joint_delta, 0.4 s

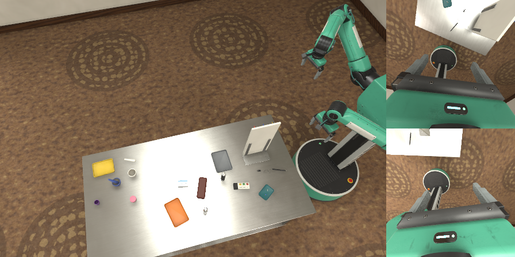R joints -5 125 31 108 -49 98 -147, 429 -383 1414, 0 0 -100, 0 -100 0, 110. L joints 120 6 -98 68 -61 97 -118, 611 -41 1362, 0 0 -100, 0 -100 0, 110. Torso joints 762. Base. Camera 1524 287 2642, -21 -44 -87, -89 45 -1

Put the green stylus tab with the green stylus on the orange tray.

L500500500500500500500500 B507423500
